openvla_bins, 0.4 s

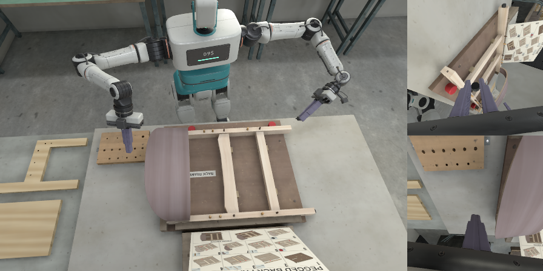R -309 57 944, -6 85 52, 99 11 -6, 0. L 490 -88 1133, -68 72 17, -4 19 -98, 20. Base. Camera 1911, 0 -48 -88

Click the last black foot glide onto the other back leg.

128 128 128 128 128 128 1 154 156 186 142 113 124 0 128 128 128
